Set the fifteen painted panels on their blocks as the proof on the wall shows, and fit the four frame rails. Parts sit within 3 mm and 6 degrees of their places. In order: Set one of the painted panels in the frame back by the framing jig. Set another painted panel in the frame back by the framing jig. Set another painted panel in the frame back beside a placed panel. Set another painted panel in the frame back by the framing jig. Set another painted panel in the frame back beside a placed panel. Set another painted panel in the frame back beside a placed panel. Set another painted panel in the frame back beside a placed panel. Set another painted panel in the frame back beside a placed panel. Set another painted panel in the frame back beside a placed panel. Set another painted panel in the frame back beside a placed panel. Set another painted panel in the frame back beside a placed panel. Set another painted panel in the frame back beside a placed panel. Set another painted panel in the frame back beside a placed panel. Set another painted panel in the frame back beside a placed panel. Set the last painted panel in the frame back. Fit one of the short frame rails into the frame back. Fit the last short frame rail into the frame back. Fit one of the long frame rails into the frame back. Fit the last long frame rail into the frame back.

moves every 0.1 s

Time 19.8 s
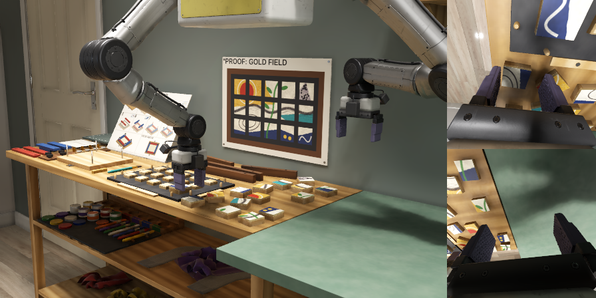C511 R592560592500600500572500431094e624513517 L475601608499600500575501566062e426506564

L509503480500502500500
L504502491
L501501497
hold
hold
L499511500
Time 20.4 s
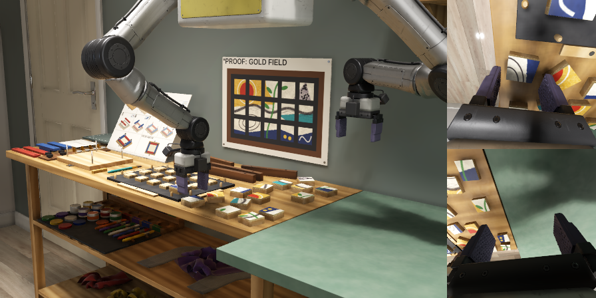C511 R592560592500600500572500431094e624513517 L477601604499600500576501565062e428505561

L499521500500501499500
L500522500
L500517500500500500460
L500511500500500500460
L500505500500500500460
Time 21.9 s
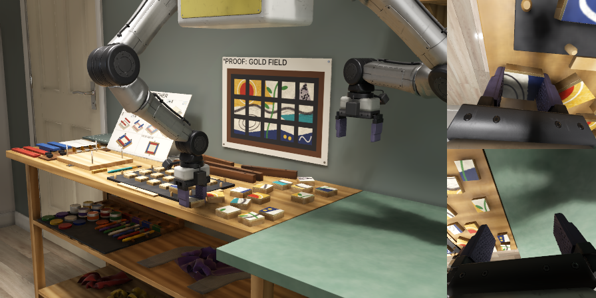C511 R592560592500600500572500431094e624513517 L476611604500600500576500565050e431510564

L500475501500501500500
L496473505500507500500e482487503
L492477511500515500500e473491516
L486483518500524500500e465495531
L483490522500531500500e461497545
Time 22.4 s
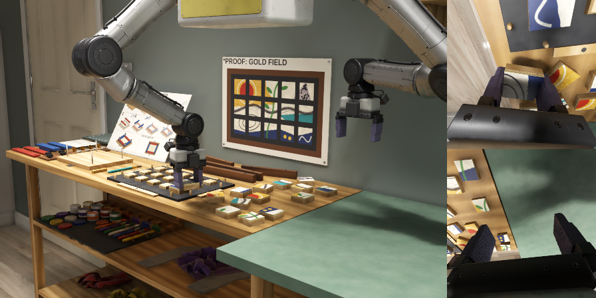C511 R592560592500600500572500431094e624513517 L473599608500600500588500547050e420505569

L481495526500536500500e461497556
L481499527500538500500e464496562
L480500527500538500500
L479500527500538500500
L479500528500538500500
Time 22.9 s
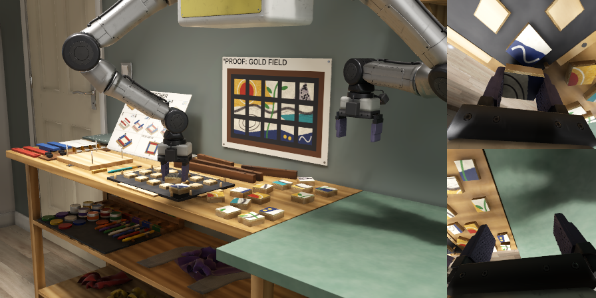C511 R592560592500600500572500431094e624513517 L461598624500600501596500472050e401502601

L480500528499538500500
L480500527499538500500
L480500527500538500500
L479500527500538500500
L479500527500538500500
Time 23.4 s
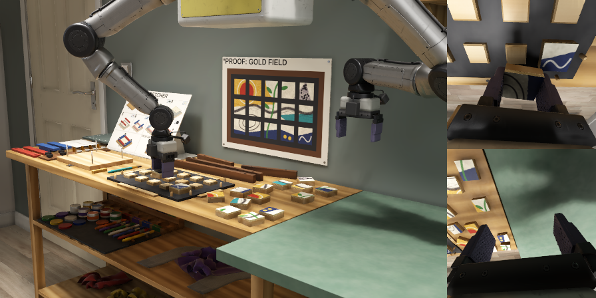C511 R592560592500600500572500431094e624513517 L450598638500600500553500416050e395492634

L480500528500538500500
L480500527500538500500
L480499527500538500500
L480499527500538500500
L479501527500538501500
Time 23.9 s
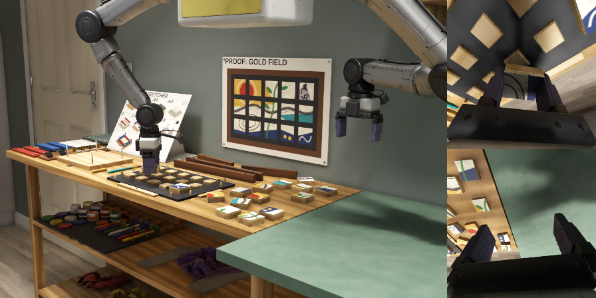C511 R592560592500600500572500431094e624513517 L439598653500600500484500401050e399481658

L480502526500538501500
L481502525500536500500
L483503523500532500500
L487504517500524500500
L492505511500516500500
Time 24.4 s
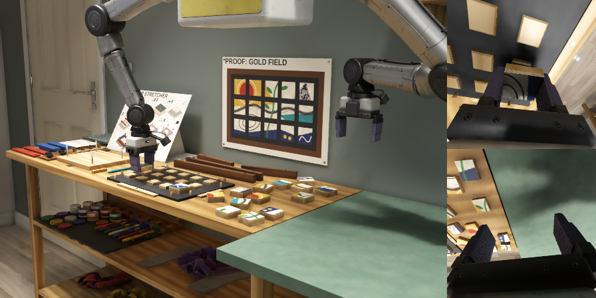C511 R592560592500600500572500431094e624513517 L430600664500600500434500425050e403476669

L496503505500508500500
L499501502500503500500
hold
L500500500
L500501499
L501509499
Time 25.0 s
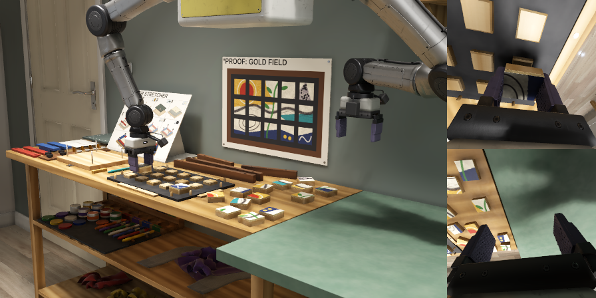C511 R592560592500600500572500431094e624513517 L429600665500600500430500429050e404477670

L502516499
L502516498
L500512499
L499510501
L500509500
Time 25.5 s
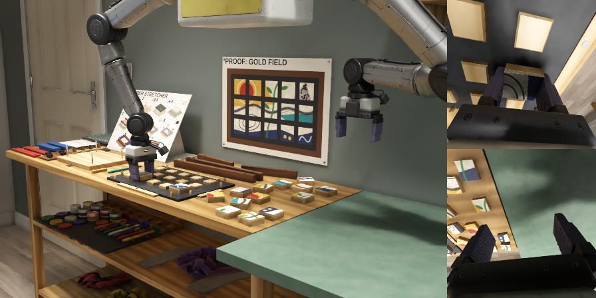C511 R592560592500600500572500431094e624513517 L430608665500600500430500428050e405484667

hold
L500501500
hold
hold
L500500500500500500510
L500499500500500500507
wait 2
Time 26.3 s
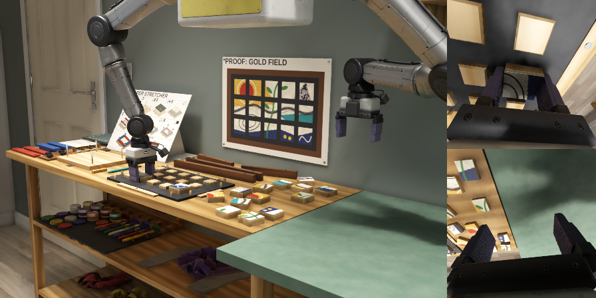C511 R592560592500600500572500431094e624513517 L430609665500600500430500428053e405484667

hold
hold
hold
L500487500
L501476499500500500506
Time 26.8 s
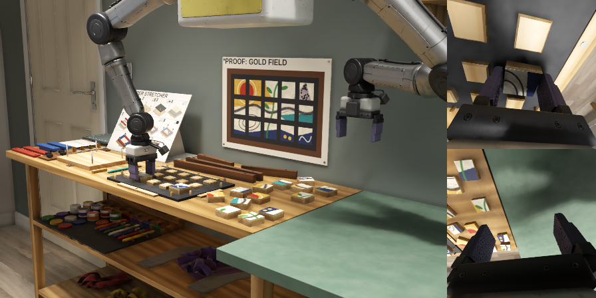C511 R592560592500600500572500431094e624513517 L430605665500600500430500428057e405483667

L508479497500500500500
L520489491500499500500
L533495484500498500500
L542497481500498500500
L548499479500498500500
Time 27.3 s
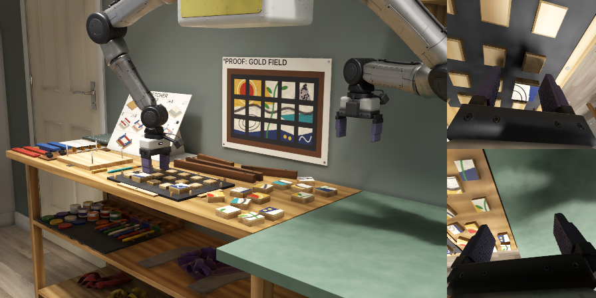C511 R592560592500600500572500431094e624513517 L445600658500600500432500427063e405482667

L551500477500498500500
L551500476499498500500
L551500477499498500500
L550500477500498500500
L551500476500497499500
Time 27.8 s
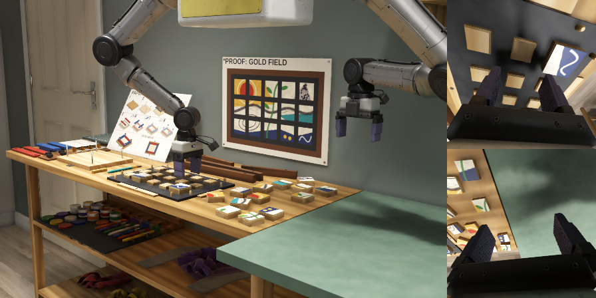C511 R592560592500600500572500431094e624513517 L473600646500600500435500424063e411499660

L551500477500497500500
L551500477500498500500
L550501477500498500500
L549501477500498500500
L547502479500498500500
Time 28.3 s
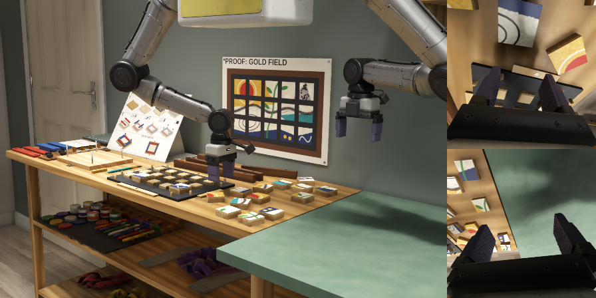C511 R592560592500600500572500431094e624513517 L497600635500600500438499421063e425519650

L543502480500498500500
L532503485500498500500
L521503490
L510502496
hold
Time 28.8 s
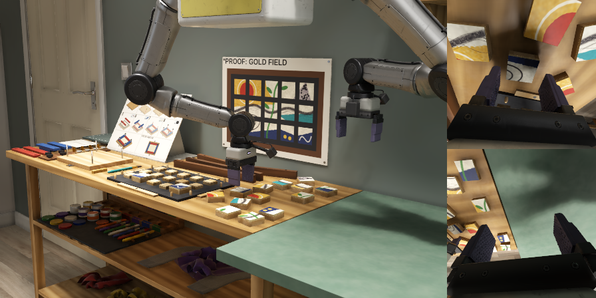C511 R592560592500600500572500431094e624513517 L513602628500600500440500420063e437528643

hold
hold
L500511500
L501521500500500499500
L501522499
L500517499500500500460
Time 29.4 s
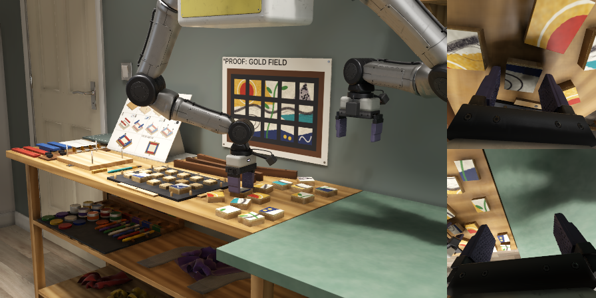C511 R592560592500600500572500431094e624513517 L513608628500600500440500420063e439529642

L500510500500500500460
L500504501500500500460
L500501501
hold
L500500500500500500460
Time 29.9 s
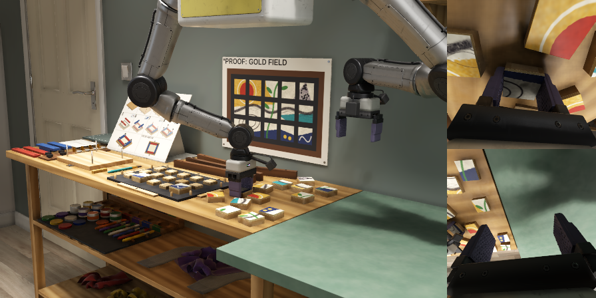C511 R592560592500600500572500431094e624513517 L513611628500600500440500420050e440530641

L500500500500500500490
L500500500500500500490
L500500500500500500490
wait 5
L500487500
L499475501
L491473505500504500500
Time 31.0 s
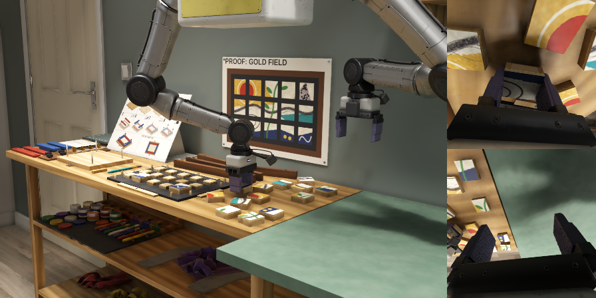C511 R592560592500600500572500431094e624513517 L513606628500600500440500420049e438529643

L481477509500510500500
L470484515500515500500
L462490520500519500500
L457496523500522500500
L454499524500524500500
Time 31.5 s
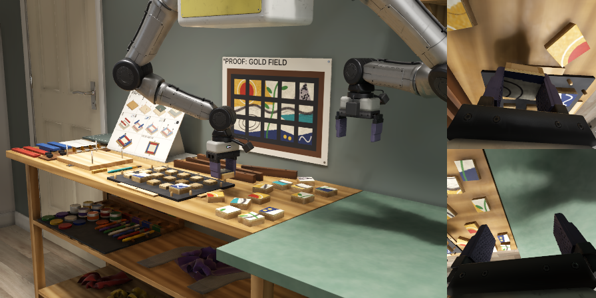C511 R592560592500600500572500431094e624513517 L499598635501600500422500437049e425516656

L454500524500524500500
L454500524500523500500
L454500524500523501500
L454500524500523501500
L455500524500523500500
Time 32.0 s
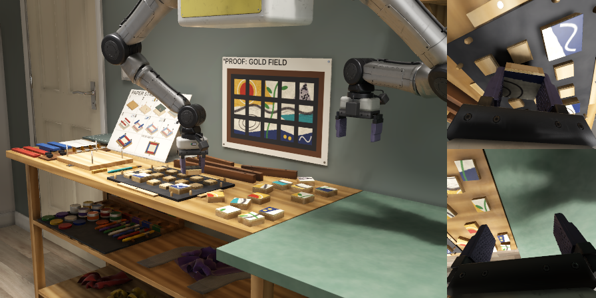C511 R592560592500600500572500431094e624513517 L471598649500600500402500481049e415496669

L454500524500524500500
L454500525500524500500
L454500525500523500500
L455500524500523500500
L454500524500524500500
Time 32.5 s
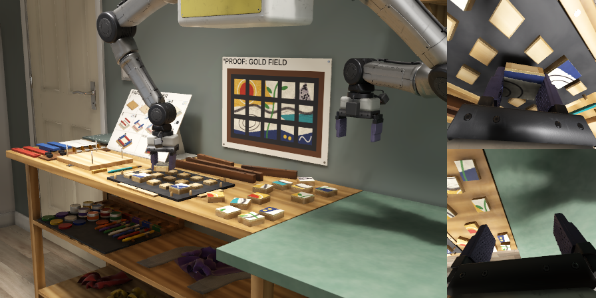C511 R592560592500600500572500431094e624513517 L446598662500600500403500525049e411480676

L455500524500523500500
L455501524500523500500
L457503522500522500500
L461504520500520500500
L471504516500515501500
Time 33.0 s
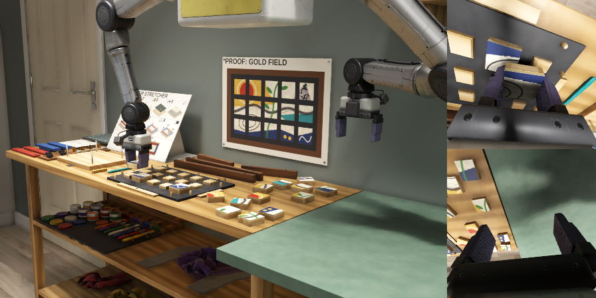C511 R592560592500600500572500431094e624513517 L423599674501600499422501563049e410473679

L481504511501510501500
L491503505
L496501501500501500500
L500500500
hold
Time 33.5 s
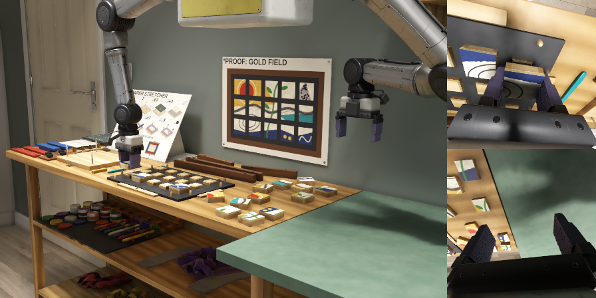C511 R592560592500600500572500431094e624513517 L418600677500600500428500570049e410473679

hold
hold
L501508500
L501516500499501501500
L502517500
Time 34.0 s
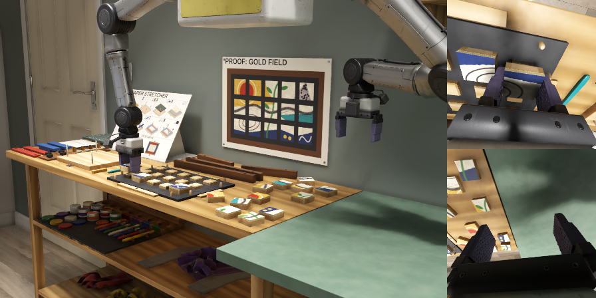C511 R592560592500600500572500431094e624513517 L418604677499600499428500570049e411476679

L501512501
L499510500
L499509500
hold
L500501500
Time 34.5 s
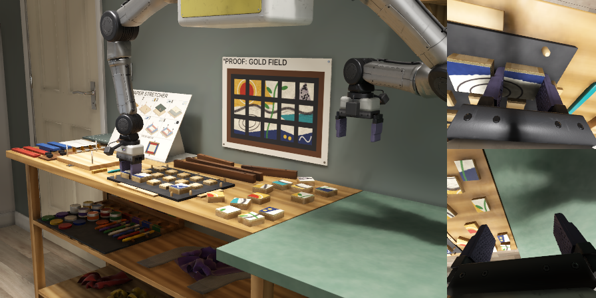C511 R592560592500600500572500431094e624513517 L418609677499600499429500570049e413481678

hold
hold
L500500500500500500510
L500500500500500500507
hold
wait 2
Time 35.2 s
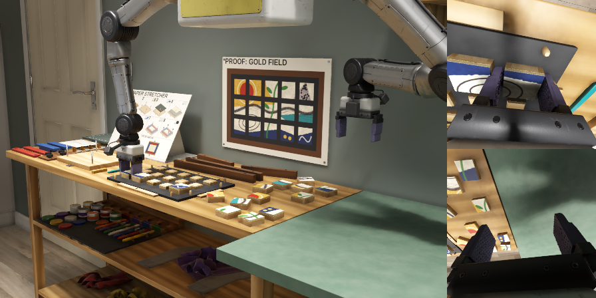C511 R592560592500600500572500431094e624513517 L418609677499600499429500570057e413481678

hold
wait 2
L500487500
L502476499500500500506
L508478496
L518488489
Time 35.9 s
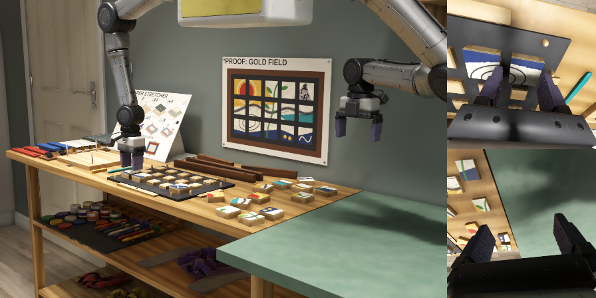C511 R592560592500600500572500431094e624513517 L420601676499600499429500570057e411474679

L530495480
L539497476500499500500
L544499473
L547500472500499499500
L547500471
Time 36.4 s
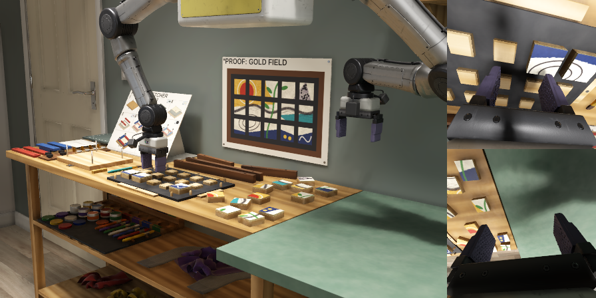C511 R592560592500600500572500431094e624513517 L443600662500600499428500569062e412478679

L547500471e506524493
L547500471500499500500
L547500471
L547500472
L547501471
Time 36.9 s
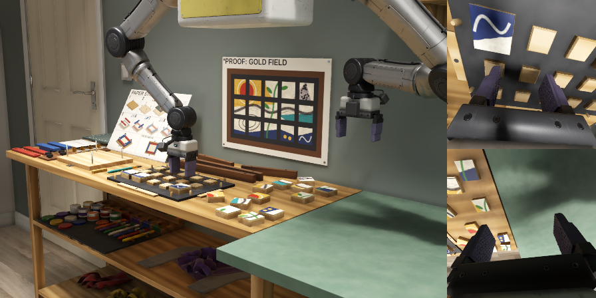C511 R592560592500600500572500431094e624513517 L468600647500600500427500568062e417493675

L547501471500499500500
L547500471
L547500472
L547500471
L547500471
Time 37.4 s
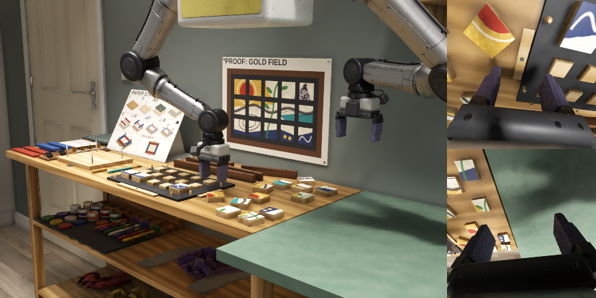C511 R592560592500600500572500431094e624513517 L494600631500600499427500568062e430512668

L547500471500499500500
L547501471
L546501472
L544501473500499499500
L539502476
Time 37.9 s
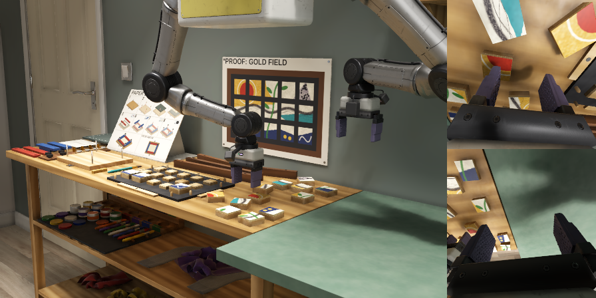C511 R592560592500600500572500431094e624513517 L516600618500600499425500567062e450527657

L530503482e525515481
L520503488
L509502493
hold
hold
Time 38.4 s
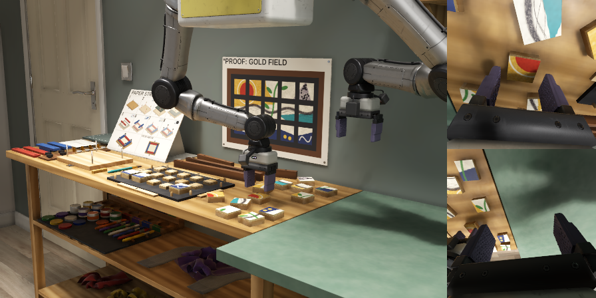C511 R592560592500600500572500431094e624513517 L526601612500600500425500566062e458532652

hold
L499511500
L499521500
L499522500
L500517500500500500460
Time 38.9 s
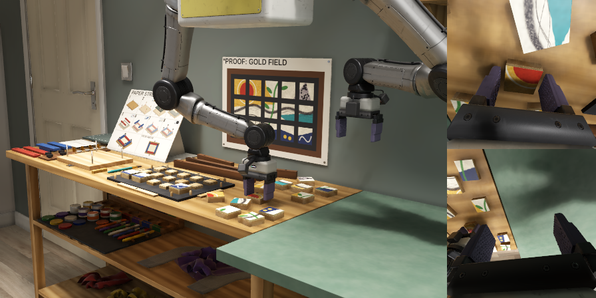C511 R592560592500600500572500431094e624513517 L526608612500600499425500567062e459533650

L500510500501500500460
L500504500500500500460
L500501500500500500500
L500501501500500500460
L500500500500500500490
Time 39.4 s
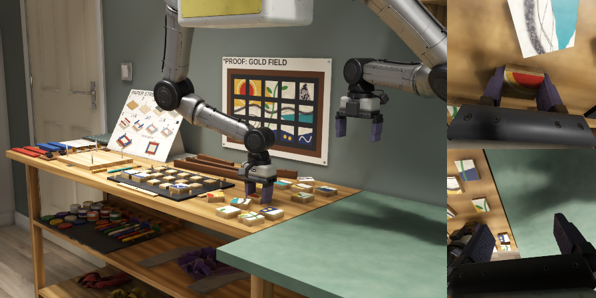C511 R592560592500600500572500431094e624513517 L525611612500600500425500567050e460533649

L500500500500500500490
L500500500500500500490
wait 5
L500488500
L499476501
L493472508500496500500
L485476515500492500500
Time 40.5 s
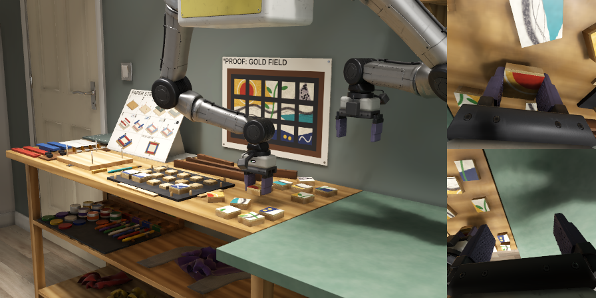C511 R592560592500600500572500431094e624513517 L525603613500600500424500565050e457532652

L476484524500488500500
L470490532500485500500
L465495537500482500500
L463499539500481500500
L463501539500481500500
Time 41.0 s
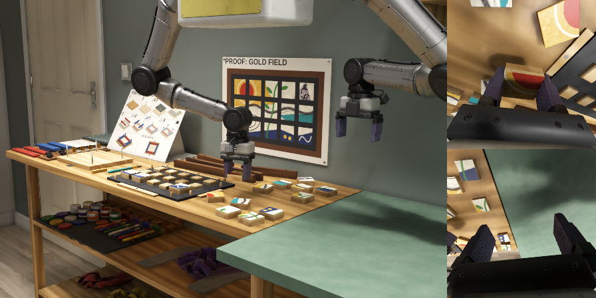C511 R592560592500600500572500431094e624513517 L508598630500600500408500540050e438521661

L464500539500481500500
L463500539500481501500
L463500539501481500500e471472510
L463500539501481500500e473471509
L463500539500481500500
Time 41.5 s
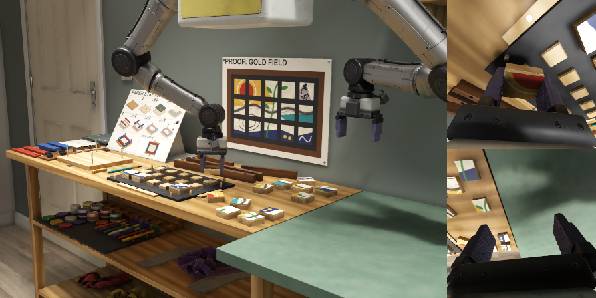C511 R592560592500600500572500431094e624513517 L488598651500600500400500505050e422506667

L464500540500481500500
L463500539500481500500
L463500538500481500500
L463500539500481500500
L464500540500481500500
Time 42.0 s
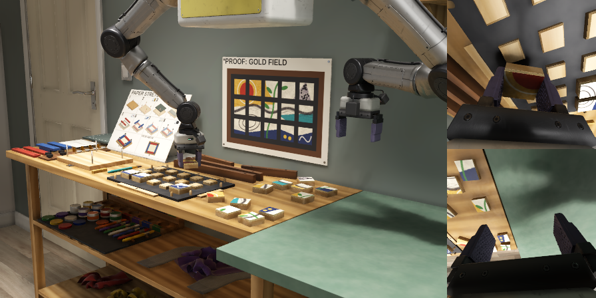C511 R592560592500600500572500431094e624513517 L468598672500600500405500470050e414490673

L463500539500481501500
L464500539500481500500
L464501538500481500500
L466502536500482500500
L469503533501484500500
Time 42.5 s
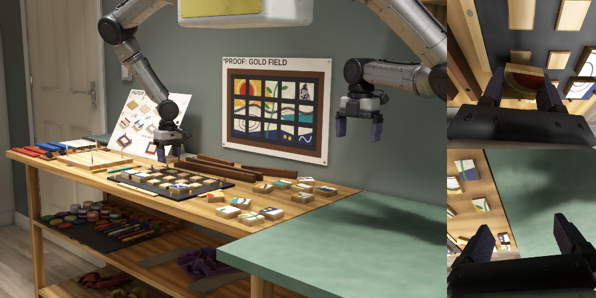C511 R592560592500600500572500431094e624513517 L450598691500600500419500441050e412481677

L477505525501488500500
L484505517500492501500
L492503508
hold
hold
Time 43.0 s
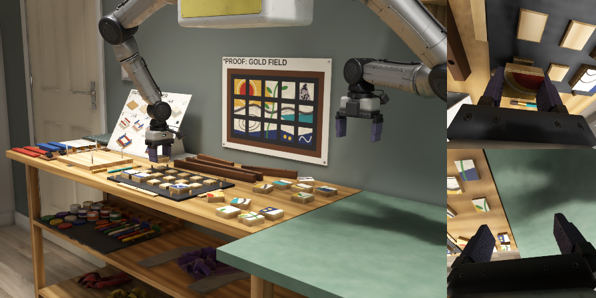C511 R592560592500600500572500431094e624513517 L441600701500600500430500429050e412481677

hold
L501509499500500499500
L501517499499499499500
L501517499
L500512500
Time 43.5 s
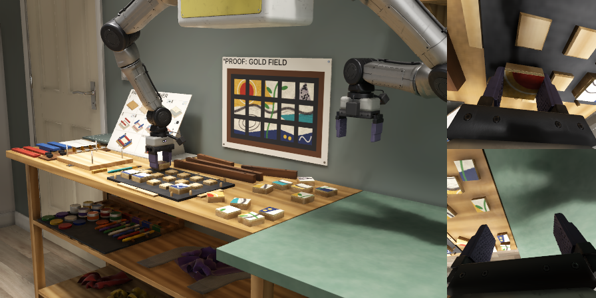C511 R592560592500600500572500431094e624513517 L441606700501600499431500428050e414486676

L499510501
L500509500
L501505500
hold
L500501500
hold
L500501500500500500510
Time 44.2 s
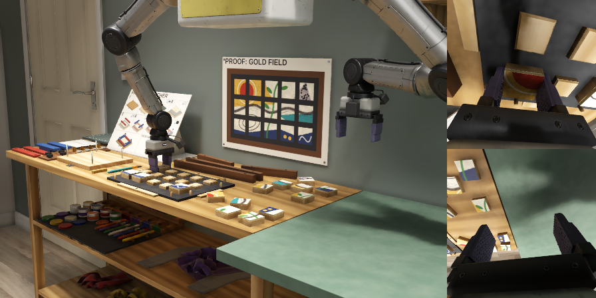C511 R592560592500600500572500431094e624513517 L441609700500600499430500428050e415489675

L500500500500500499506
hold
hold
L500500500
hold
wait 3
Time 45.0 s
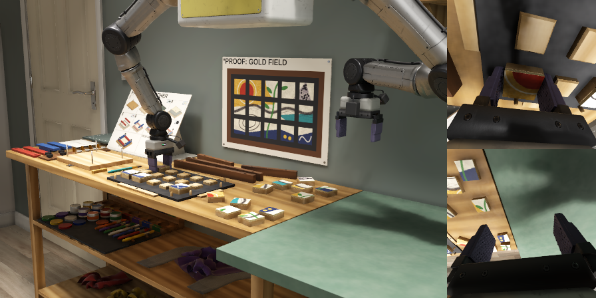C511 R592560592500600500572500431094e624513517 L441609700501600499430501428056e415489675

L500487500
L501476499500500501506
L508478497
L520489490500501500500
L534495482
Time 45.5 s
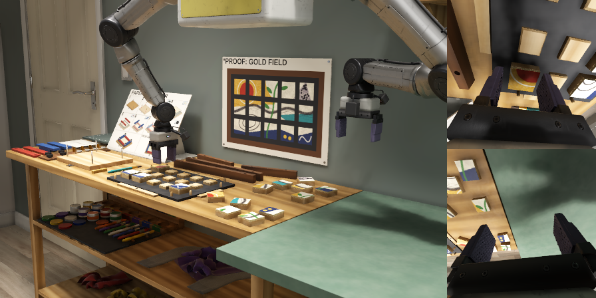C511 R592560592500600500572500431094e624513517 L447601697500600500430500429058e413483677

L542497478
L548499476500501500500
L551500475
L551500474500501500500
L551500474500502500500
